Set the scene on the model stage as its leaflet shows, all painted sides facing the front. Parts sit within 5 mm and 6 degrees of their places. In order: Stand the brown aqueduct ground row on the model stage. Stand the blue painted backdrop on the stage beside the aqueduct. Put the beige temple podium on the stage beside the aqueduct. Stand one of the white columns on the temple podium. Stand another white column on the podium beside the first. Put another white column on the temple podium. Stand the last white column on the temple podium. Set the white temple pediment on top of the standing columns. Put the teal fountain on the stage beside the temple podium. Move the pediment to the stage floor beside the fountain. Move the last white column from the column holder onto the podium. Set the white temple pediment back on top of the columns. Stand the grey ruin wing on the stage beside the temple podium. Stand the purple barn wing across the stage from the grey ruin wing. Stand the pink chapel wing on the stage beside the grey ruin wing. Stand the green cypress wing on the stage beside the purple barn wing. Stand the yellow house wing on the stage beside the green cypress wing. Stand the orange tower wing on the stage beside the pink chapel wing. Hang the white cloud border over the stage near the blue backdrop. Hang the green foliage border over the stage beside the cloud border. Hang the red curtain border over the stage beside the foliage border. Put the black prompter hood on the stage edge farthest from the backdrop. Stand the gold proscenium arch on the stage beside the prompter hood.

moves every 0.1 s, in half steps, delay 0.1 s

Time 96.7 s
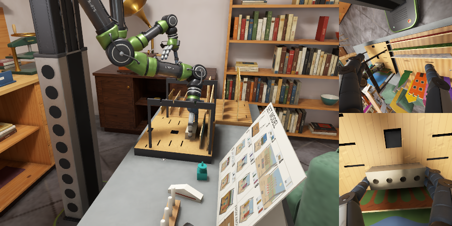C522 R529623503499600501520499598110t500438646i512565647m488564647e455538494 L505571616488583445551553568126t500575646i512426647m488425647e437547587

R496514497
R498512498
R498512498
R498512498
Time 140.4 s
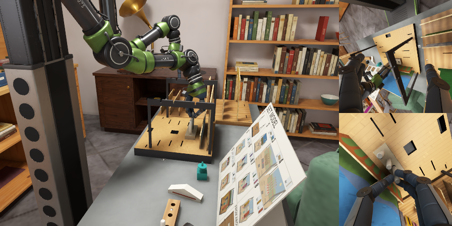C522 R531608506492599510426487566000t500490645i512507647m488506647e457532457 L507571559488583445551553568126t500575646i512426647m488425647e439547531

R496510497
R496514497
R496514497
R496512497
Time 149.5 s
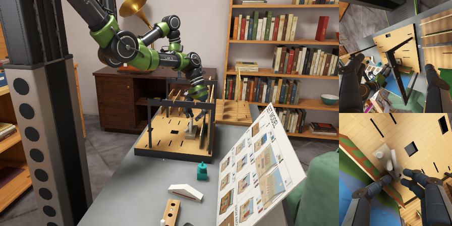C522 R531610506487599505426487566022t500481645i512522646m488519646e462528461 L507571560488583445551553568126t500575646i512426647m488425647e439547531

R496450497500502502500i500497500
R495426495499504504500
R492404485496510512500
R489394468492516523500
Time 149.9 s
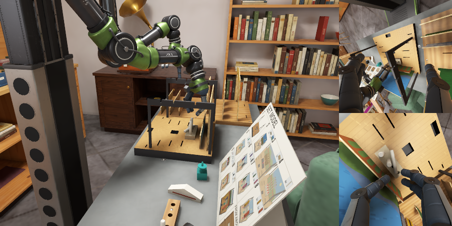C522 R531600506486599505428486568023t500480645i512520646m488519647e460530460 L507571560488583445551553568126t500575646i512426647m488425647e439547531

R489394444491520531500
R494400420491520535500
R505412402493514531500
R519422390496506524500
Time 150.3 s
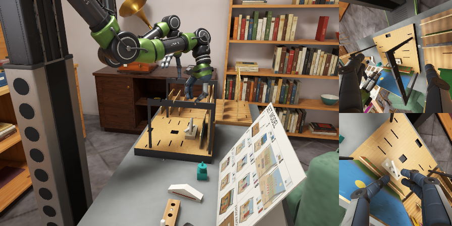C522 R529582494469595503440478576023t500480645i512520646m488519647e465528457 L507571560488583445551553568126t500575646i512426647m488425647e439547531

R529432381501500516500
R533442378505496509500
R528452373506496503500
R520464370504496499500
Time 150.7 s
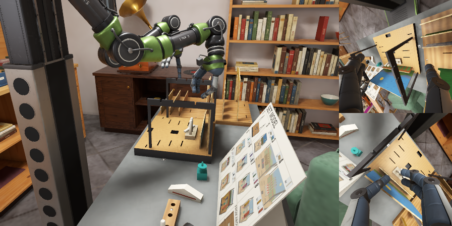C522 R535572474462592505441472575023t500480645i512520646m488519647e468529448 L507571559488583445551553568126t500575646i512426647m488425647e439547531

R504478367503498496500
R489492365503500494500
R472508366501502494500
R460518368499504492500
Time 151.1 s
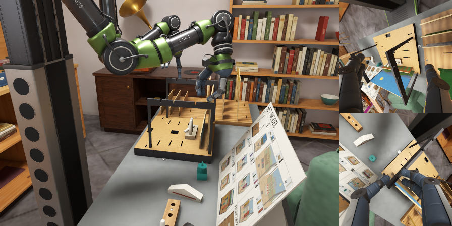C522 R535570451465593507440472575023t500480645i512520646m488519647e463535437 L507571560488583445551553568126t500575646i512426647m488425647e439547531

R451528373499506492500
R451532375500506490500
R450538377500506490500
R452540377500506490500
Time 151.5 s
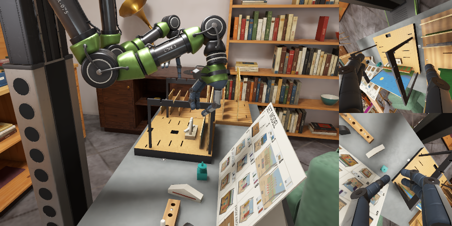C522 R527575429470595508441475577023t500480645i512520646m488519647e450541428 L507571559488583445551553568126t500575646i512426647m488425647e439547531

R452542377500504490500
R454544378500504490500
R452546377500504490500
R452548379500506490500
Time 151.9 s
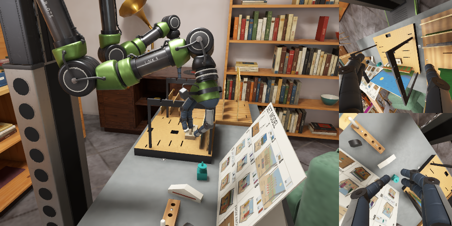C522 R519583408476597510442478578023t500480645i512520646m488519647e439545423 L507571559488583445551553568126t500575646i512426647m488425647e439547531

R450548379500506488500
R450550381500506488500
R452550381500506488500
R451550383500506490500
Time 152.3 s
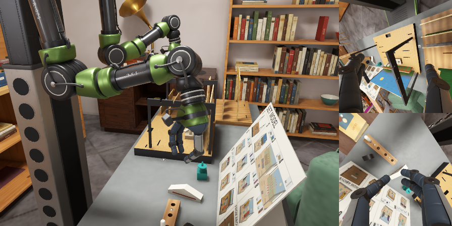C522 R511591388483598511443481580023t500480645i512520646m488519647e429546421 L507571559488583445551553568126t500575646i512426647m488425647e439547531

R451554385500506490500
R453560387500506490500
R459572400500504490500
R467582424499504492500
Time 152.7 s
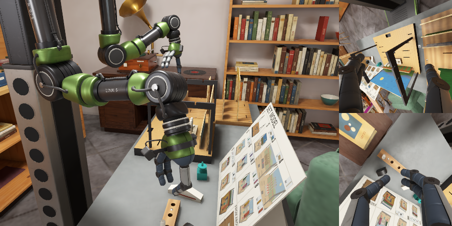C522 R504602368489599513445483582023t500480645i512520646m488519647e426547420 L507571559488583445551552568126t500575646i512426647m488425647e439547531

R479584452499502494500
R490578476
R495566493
R498552500
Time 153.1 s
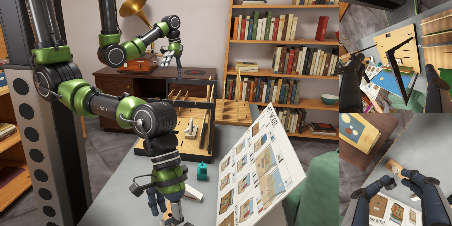C522 R501616362492599513445485582023t500480645i512520646m488519647e427547419 L507571559488583445551552568126t500575646i512426647m488425647e439547531

R498534502
hold
hold
hold
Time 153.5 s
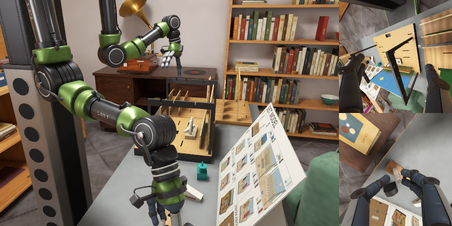C522 R501620362492599512445485582023t500480645i512520646m488519647e427546419 L507571559488583445551552568126t500575646i512426647m488425647e439547531

R498500502
hold
R500500502
R500500502
R500500502
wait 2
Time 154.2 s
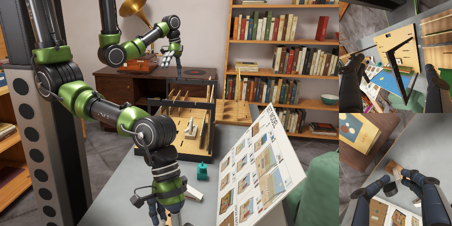C522 R501620362492599512445485582022t500480645i512519646m488519647e427546419 L507571559488583445551552568126t500575646i512426647m488425647e439547531

Rt500504500i500495500m500495500
hold
Rt500504500m500495500
Rt500504500i500495500m500495500
Rt500504500i500495500m500495500
Rt500504500i500495500m500495500
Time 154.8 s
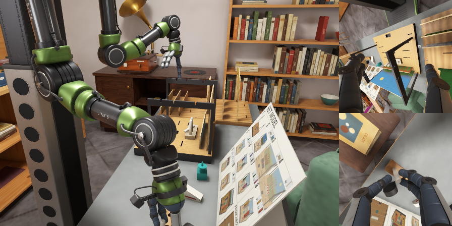C522 R501620362492599512445485582011t500485645i512514647m488513647e427546419 L507571559488583445551552568126t500575646i512426647m488425647e439547531

Rt500504500i500495500m500495500
Rt500504500i500495500m500495500
Rt500504500i500495500m500495500
Rt500501499i500499499m500499499
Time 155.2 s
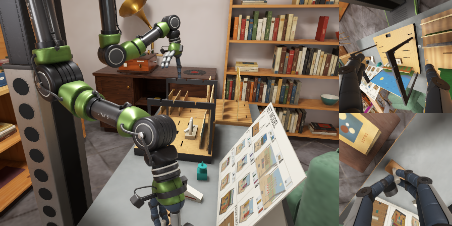C522 R501620362492599512445485582002t500489646i512508647m488508647e427546419 L507571559488583445551552568126t500575646i512426647m488425647e439547531

Rt500503498i500498498m500498498
hold
R498492500t500504499i500497499m500496499
R498476500
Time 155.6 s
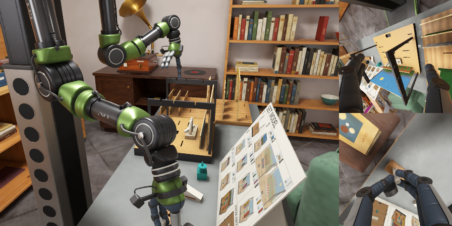C522 R501620362492599512445485582001t500490645i512508646m488508646e427546419 L507571559488583445551552568126t500575646i512426647m488425647e439547531

R500456502
R499438504502500500500
R505420519504498501500
R512406540508494501500
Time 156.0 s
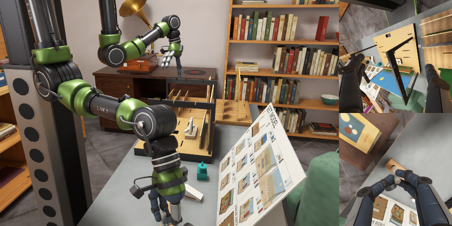C522 R502611363492599513445485582001t500490645i512508646m488507647e426547420 L507571559488583445551552568126t500575646i512426647m488425647e439547531

R520400568510492504500
R525406587512490504500
R531414602514488504500
R534420608514488504500
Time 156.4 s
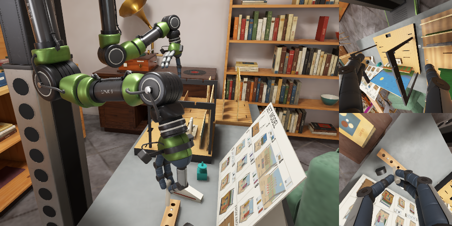C522 R506595376489598518441479578001t500490645i512508646m488507647e426547421 L507571559488583445551552568126t500575646i512426647m488425647e439547531

R535422611514488504500
R535424613516488504500
R535426613516488502500
R535426615516488502500
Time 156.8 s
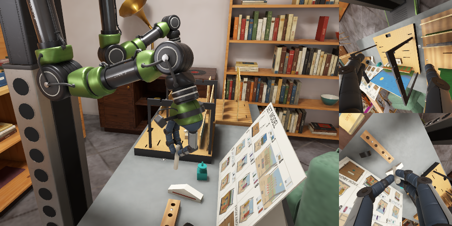C522 R512582396486596524436472572001t500490645i512508646m488507647e430546421 L507571559488583445551552568126t500575646i512426647m488425647e439547531

R535426615516490502500
R535428615516488502500
R535430615516488502500
R535432617516488502500
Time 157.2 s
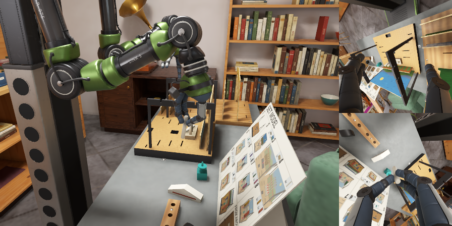C522 R518569416483594531432466565001t500490645i512508646m488507647e437545422 L507571559488583445551552568126t500575646i512426647m488425647e439547531

R534434619516490502500
R532440622514490502500
R529448624512492502500
R525456627512492502500
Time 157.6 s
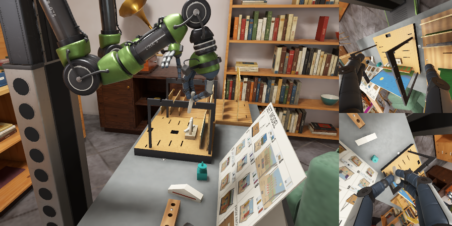C522 R524559437479591537429460558001t500490645i512508646m488507647e447543425 L507571559488583445551552568126t500575646i512426647m488425647e439547531

R520470631510494504500
R513488636506494503500
R503512634
R496538629496498499500
